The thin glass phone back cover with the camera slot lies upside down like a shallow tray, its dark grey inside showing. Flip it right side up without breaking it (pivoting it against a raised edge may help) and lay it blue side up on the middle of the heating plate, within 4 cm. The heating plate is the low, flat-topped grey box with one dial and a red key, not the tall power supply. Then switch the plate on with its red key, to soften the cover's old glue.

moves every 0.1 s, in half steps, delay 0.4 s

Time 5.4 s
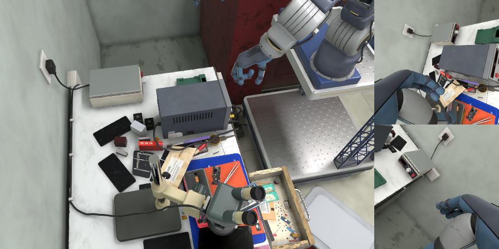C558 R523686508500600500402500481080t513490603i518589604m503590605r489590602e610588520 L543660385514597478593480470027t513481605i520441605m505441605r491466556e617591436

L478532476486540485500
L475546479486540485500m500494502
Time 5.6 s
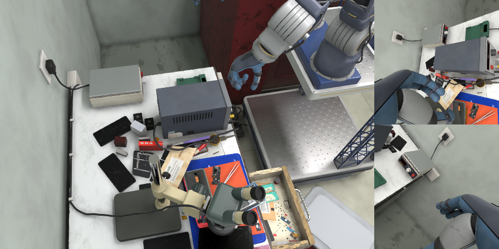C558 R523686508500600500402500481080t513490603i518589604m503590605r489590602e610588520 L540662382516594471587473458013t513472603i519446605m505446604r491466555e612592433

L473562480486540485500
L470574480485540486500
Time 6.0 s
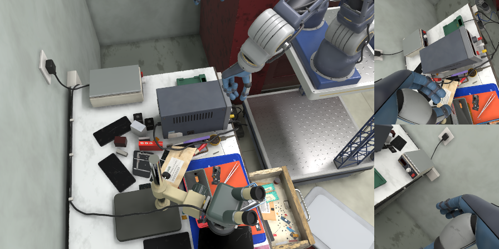C558 R523686508500600500402500481080t513490603i518589604m503590605r489590602e610588520 L535668377516589456567458439020t512476604i520443605m505443605r491466555e603597427

L469588482485538484500
L469588482485540484500
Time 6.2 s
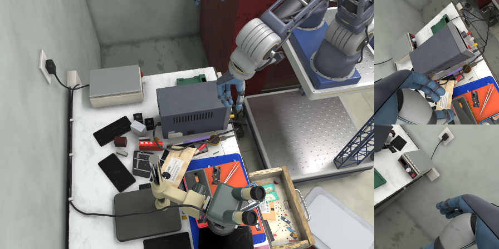C558 R523686508500600500402500481080t513490603i518589604m503590605r489590602e610588520 L531678374512584448552450431024t512479605i520442605m505442605r491466556e598601424

L470588480486538485500
L472586481488534489500
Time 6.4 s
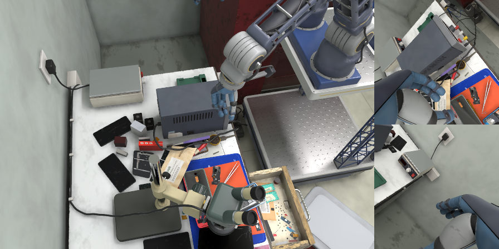C558 R523686508500600500402500481080t513490603i518589604m503590605r489590602e610588520 L527687371509581442538443427024t512479605i520442605m505442605r491466556e592605421

L476586482490530490500
L480586483492524491500
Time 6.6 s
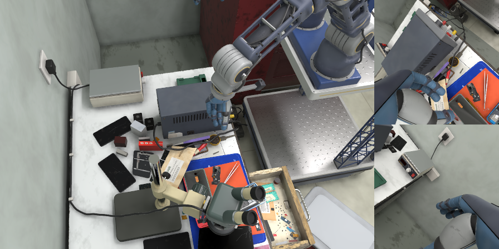C558 R523686508500600500402500481080t513490603i518589604m503590605r489590602e610588520 L524697369505577437523437426024t512479605i520442605m505442605r491466556e586611419

L484584485493518492500
L487576488494514495500
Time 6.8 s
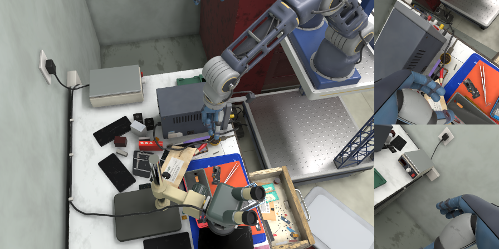C558 R523686508500600500402500481080t513490603i518589604m503590605r489590602e610588520 L521704367501575434513434426024t512479605i520442605m505442605r491466556e581617416

L490558490495510496500
L495540494497508498500
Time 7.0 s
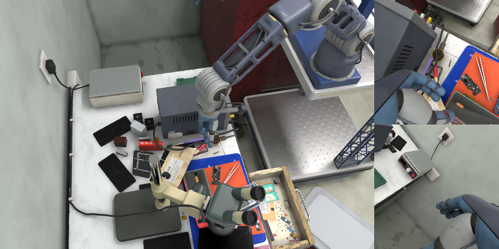C558 R523686508500600500402500481080t513490603i518589604m503590605r489590602e611588520 L517715365496572431501431428024t512479605i520442605m505442605r491466556e576623414

L498520496
L501506498
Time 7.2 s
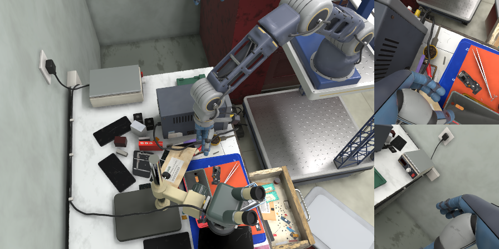C558 R523686508500600500402500481080t513490603i518589604m503590605r489590602e611588520 L516724363494571429496429429024t512479605i520442605m505442605r491466556e573629413

hold
hold
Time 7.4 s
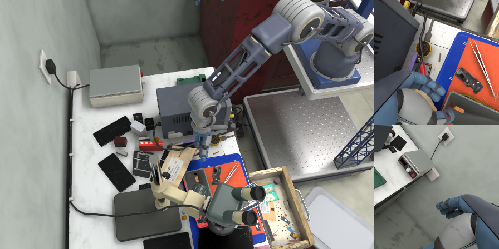C558 R523686508500600500402500481080t513490603i518589604m503590605r489590602e611588520 L515728363493570429494429430024t512479605i520442605m505442605r491466556e571632412

L502498501
hold
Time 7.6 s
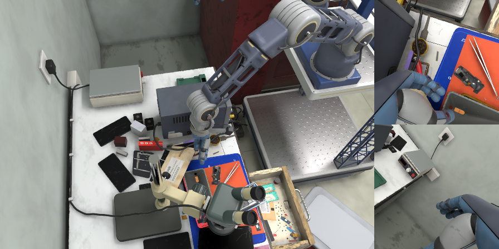C558 R523686508500600500402500481080t513490603i518589604m503590605r489590602e611588520 L515730362493570429493428431024t512479605i520442605m505442605r491466556e570633412

L502496501
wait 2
L502500501
L502510501
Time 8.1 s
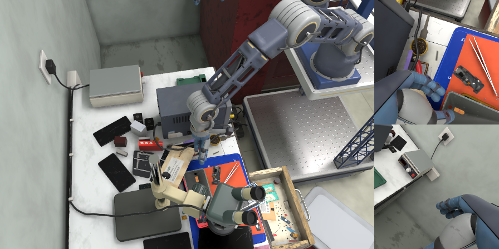C558 R523686508500600500402500481080t513490603i518589604m503590605r489590602e610588520 L515730362493570429493428431024t512479605i520442605m505442605r491466556e570633412

L502524501
L500538500
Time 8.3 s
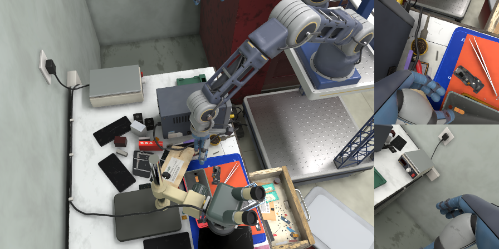C558 R523686508500600500402500481080t513490603i518589604m503590605r489590602e610588520 L515730362493570429493428431024t512479605i520442605m505442605r491466556e570633412

L500544500
L500540500
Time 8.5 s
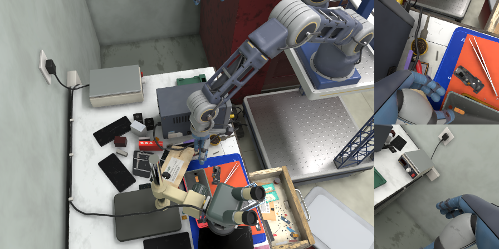C558 R523686508500600500402500481080t513490603i518589604m503590605r489590602e610588520 L515731362493570429493428431024t512479605i520442605m505442605r491466556e570633412

L500530497
L499518492
